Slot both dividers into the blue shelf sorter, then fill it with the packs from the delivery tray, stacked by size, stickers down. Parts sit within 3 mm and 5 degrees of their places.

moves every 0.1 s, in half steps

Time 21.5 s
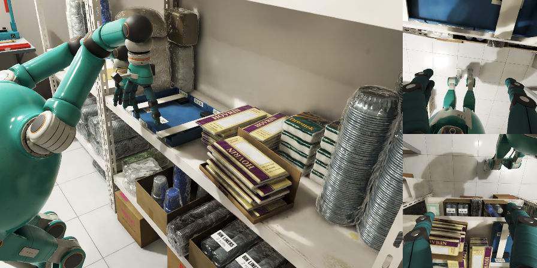C530 R461604464500600500432500573126t500425646i512574647m488574647e417572520 L431643549500600500569500428126t500575645i512426647m488426647e374597596

hold
hold
L498502495496500500500
L496504486490502501500
L492506477483502502500
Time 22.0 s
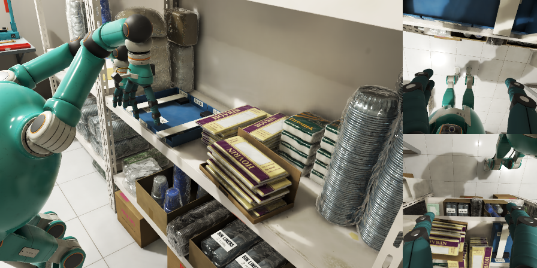C530 R461604464500600500432500573126t500425646i512574647m488574647e417572520 L431644547500600495568497427126t500575645i512426647m488426647e374598596

L491508467474504501500e494516515
L489508459466504504500e492520518
L485502453460502505500e490526522
L482494446454502504500e492532523
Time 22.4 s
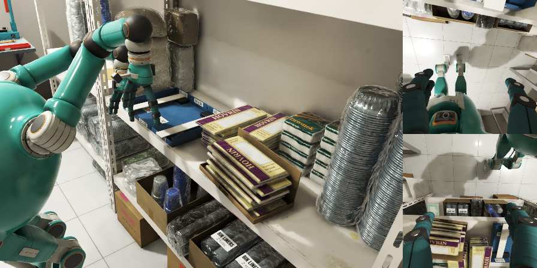C530 R461604464500600500432500573126t500425646i512574647m488574647e417572520 L428645537497595470567480429126t500575645i512426647m488426647e373602600

L481486441448500503500e485542531
L479476440441498506500e484546532
L479462440436496508500e480550532
L482446446432492507500e473554535
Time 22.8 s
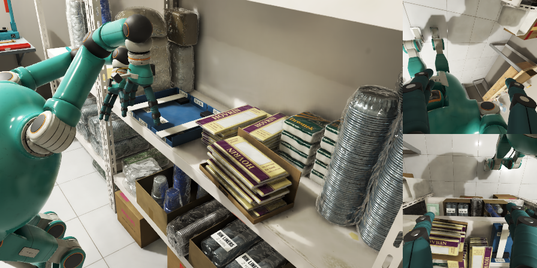C530 R461604464500600500432500573126t500425646i512574647m488574647e417572520 L423638523495573432570454445126t500575645i512426647m488426647e369612606

L486430455427486507500e469552535
L492418470422482511500e463562537
L499406490421478513500e460562535
L507402513421474518500e456566533
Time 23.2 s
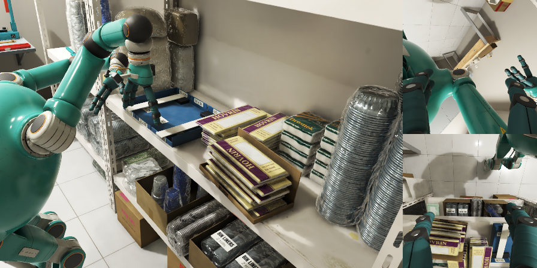C530 R461604464500600500432500573126t500425646i512574647m488574647e417572520 L422618517504525403579440487126t500575645i512426647m488426647e362623613

L516398537419468521500e451566530
L525406562419464526500e442568529
L533418588423460530500e440568526
L539438609427458537500e435568521
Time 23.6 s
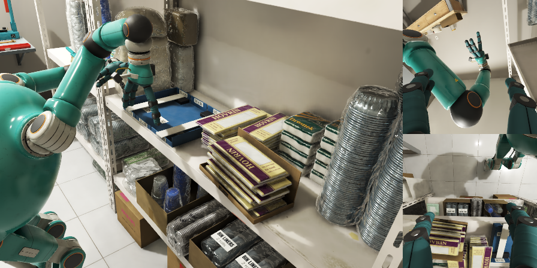C530 R461604464500600500432500573126t500425646i512574647m488574647e417572520 L429598532532473409585465540126t500575645i512426647m488426647e350637619

L542464625430458543500e430564518
L542494634434458548500e428560514
L537524638437458554500e423558510
L527544632444462555500e425548506
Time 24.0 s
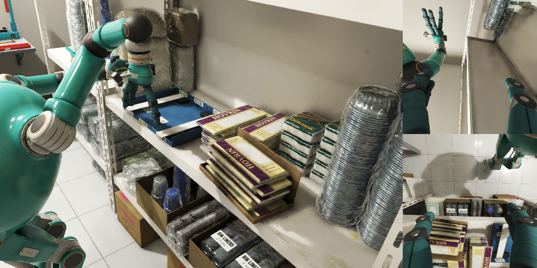C530 R461604464500600500432500573126t500425646i512574647m488574647e417572520 L438598562570456443569522569126t500575645i512426647m488426647e335649623

L514552622448466556500
L498546605455474551500e435526502
L482530589461480545500e442514502
L471518571466488540500e449508501
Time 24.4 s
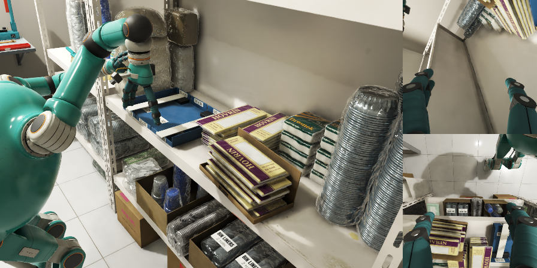C530 R461604464500600500432500573126t500425646i512574647m488574647e417572520 L437607584591472470541564565126t500575645i512426647m488426647e320654624

L462510555468492537500e454504500
L456510542472496537500e453496501
L448518531478498538500e452494500
L441528524484500541500e447490500
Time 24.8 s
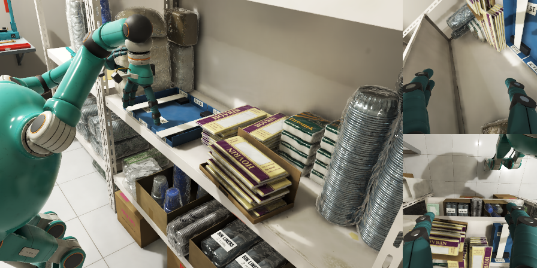C530 R461604464500600500432500573126t500425646i512574647m488574647e417572520 L426610593597494476518583552126t500575645i512426647m488426647e310653624

L433536517490502542500e441484499
L425542511495502545500e439478498
L420546503500504546500e438472495
L416546494501508547500e441468494
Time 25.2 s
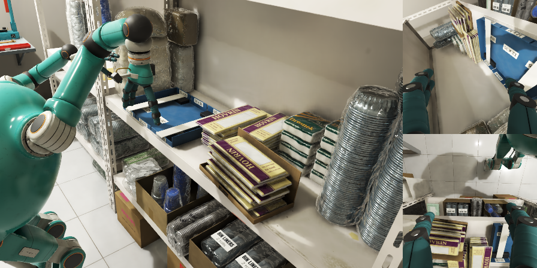C530 R461604464500600500432500573126t500425646i512574647m488574647e417572520 L410620595593525474490586549126t500575645i512426647m488426647e297649623

L416542487505510544500e448468494
L415538480506512542500
L417534476505514540500
L421528474505514535500
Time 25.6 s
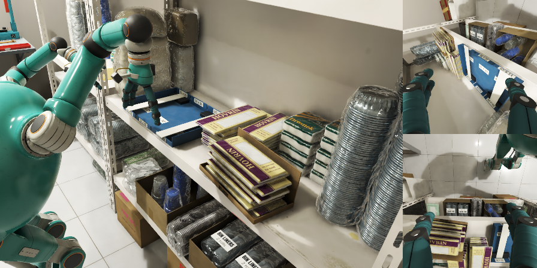C530 R461604464500600500432500573126t500425646i512574647m488574647e417572520 L391629590579552468470578554126t500575645i512426647m488426647e286642621

L427524475507514532500
L434520474507514529500e474468492
L442516477504514525500e479470493
L451512481504512521500e485476494
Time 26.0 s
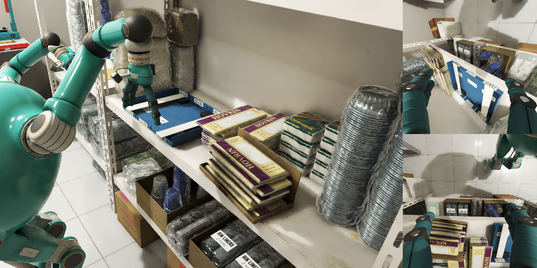C530 R461604464500600500432500573126t500425646i512574647m488574647e417572520 L377633585563568463461569561126t500575645i512426647m488426647e280637620

L459508486504510518500e486482497
L469506490502506513500e493486496
L482504492502504508500e492490498
L491500495e497490498
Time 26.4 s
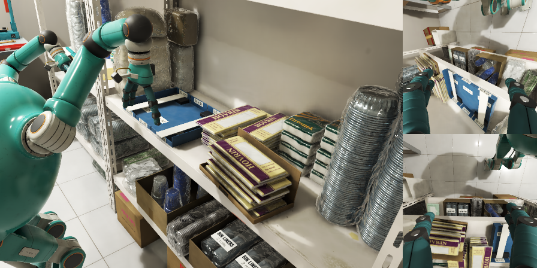C530 R461604464500600500432501573126t500425646i512574647m488574647e417572520 L371634582556574463458564564126t500575645i512426647m488426647e278634619

Le500498500
hold
hold
hold
R501498498
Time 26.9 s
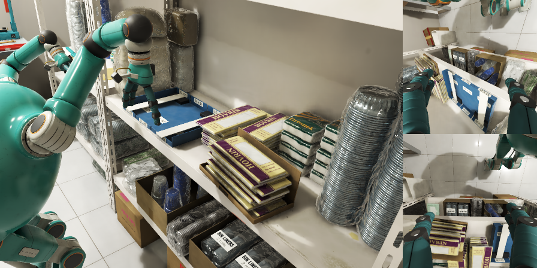C530 R461604464500600500432501573126t500425646i512574647m488574647e417572520 L371634582556574462458564564126t500575645i512426647m488426647e278634619

R503492495500500496500
R505486491499502490500
R506480490498502487500e503500499
R508474486498504487500e510502499
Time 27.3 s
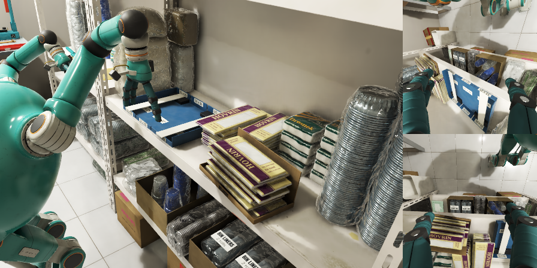C530 R462600462508600499433506574126t500425646i512574647m488574647e417572519 L371634582556574462458564564126t500575645i512426647m488426647e278634619

R508466482495504484500e509498496
R508460477496504479500e506496494
R506452473495506476500e507496492
R506446469492506473500e507496492
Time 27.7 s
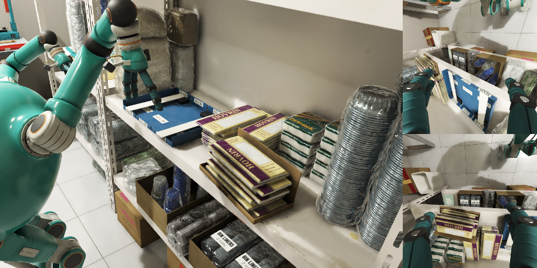C530 R464591457523597494438519576126t500425646i512574647m488574647e419571518 L371634582556574462458564564126t500575645i512426647m488426647e278634619

R503438467489506471500e507494492
R499430465488506468500e507494492
R495424465486508467500e509494492
R488418464483508465500e509496492
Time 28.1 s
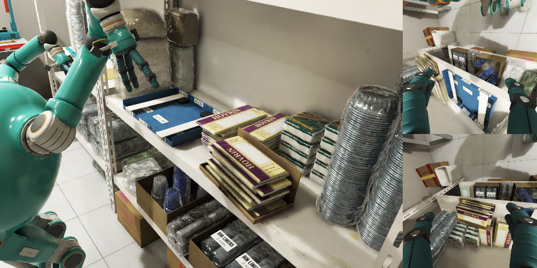C530 R464575449545588484449540576126t500425646i512574647m488574647e421570516 L371634582556574462458564564126t500575645i512426647m488426647e278634619

R480410466478510465500e509496492
R471406465477510464500e509496492
R462400469474512465500e509496492
R455398474471512465500e510496490
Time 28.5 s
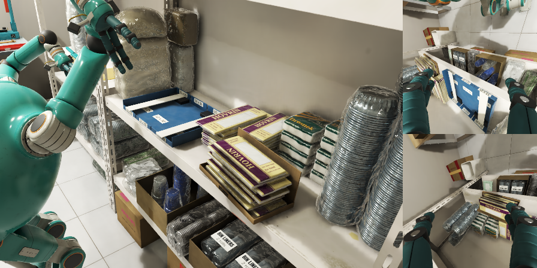C530 R457554442563569465469564570126t500425646i512574647m488574647e422569514 L371634582556574462458564564126t500575645i512426647m488426647e278634619

R445396483467514465500e509498492
R437394490464516466500e511498492
R431394500460516468500e511498492
R425398511458518472500e512498491
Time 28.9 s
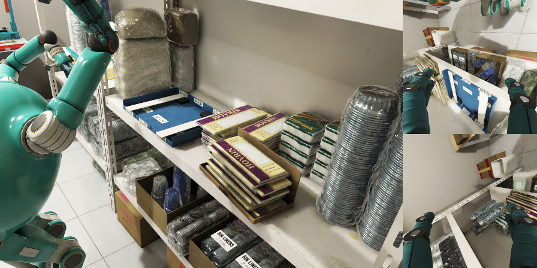C530 R443530440571539442494586551126t500425646i512574647m488574647e425568512 L371634582556574462458564564126t500575645i512426647m488426647e278633619

R419400526457520474500e514502492
R417404538456522475500e514500492
R417412550454522479500e515502494
R418420560453526482500e516502493
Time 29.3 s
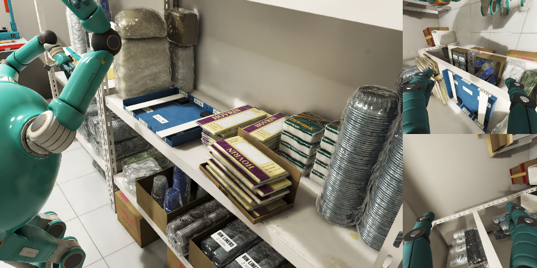C530 R425510449564505423515597519126t500425646i512574647m488574647e427568510 L371634582556574462458564564126t500575645i512426647m488426647e278633619

R424426570453528485500e519504490
R433436575456530489500e522502485
R442446575458532493500e524500481
R454456577461536496500e529500477
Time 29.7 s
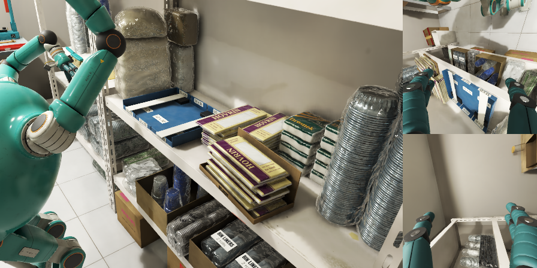C530 R410496465544475414522596483126t500425646i512574647m488574647e431568507 L371634582556574462458564564126t500575645i512426647m488426647e278634619

R470464577466538499500e531500474
R487470575469538503500e533500470
R501476572469538506500e533500466
R513482567473540508500e534502464
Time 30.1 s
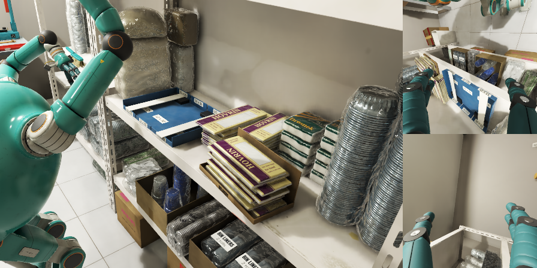C530 R408489481519455413510590456126t500425646i512574647m488574647e438568501 L371634582556574462458564564126t500575645i512426647m488426647e278634619

R525486562476540510500e531502465 L500500500
R534488558478538511500e531502465
R542494551480536512500e530504467
R548496545481534513500e528504467
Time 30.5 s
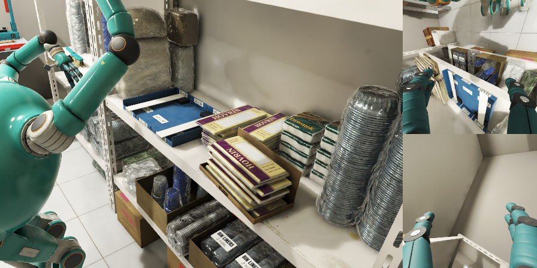C530 R415487494499443418488582443126t500425646i512574647m488574647e445568494 L371634582556574462458564564126t500575645i512426647m488426647e278634619

R553498541483532513500e522504469
R552500534486530513500e520504472
R551502528489528512500e519506474
R549504523490524510500e518504476
